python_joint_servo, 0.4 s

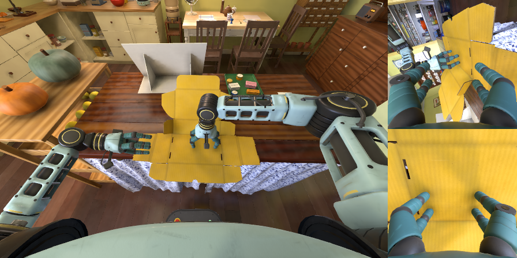R joints 86 27 -100 103 83 -79 -11, 420 -49 916, 0 0 -100, 3 100 0, 80, tips 18 -49 131, 19 48 131, -19 46 131, -19 -46 131. L joints -14 47 7 116 116 -75 -91, 367 177 990, 8 -94 -32, 24 33 -91, 80, tips 19 48 131, 19 -48 131, -19 -48 131, -19 48 131. Torso joints 733. Base. Head -1 54. Camera 122 1 1425, 59 -1 -80, -1 -100 0
right.servo_j([1.498, 0.465, -1.752, 1.794, 1.453, -1.378, -0.189])
right.gripper.move(0.080)
right.move_thumb(0.018, -0.049, 0.131)
right.move_index(0.019, 0.048, 0.131)
right.move_middle(-0.019, 0.046, 0.131)
right.move_ring(-0.019, -0.046, 0.131)
left.servo_j([-0.252, 0.824, 0.121, 2.024, 2.021, -1.305, -1.586])
left.gripper.move(0.080)
left.move_thumb(0.019, 0.048, 0.131)
left.move_index(0.019, -0.048, 0.131)
left.move_middle(-0.019, -0.048, 0.131)
left.move_ring(-0.019, 0.048, 0.131)
torso.move(0.733)
base.move(0.000, 0.000, 0.000)
head.move(-0.009, 0.936)

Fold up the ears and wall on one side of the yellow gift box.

right.servo_j([1.478, 0.462, -1.767, 1.781, 1.438, -1.358, -0.194])
right.gripper.move(0.077)
right.move_thumb(0.019, -0.046, 0.131)
right.move_index(0.019, 0.046, 0.131)
right.move_middle(-0.019, 0.047, 0.131)
right.move_ring(-0.019, -0.047, 0.132)
left.servo_j([-0.548, 0.852, 0.276, 2.038, 2.205, -1.399, -1.250])
left.move_index(0.019, -0.049, 0.131)
torso.move(0.732)
head.move(-0.007, 0.936)
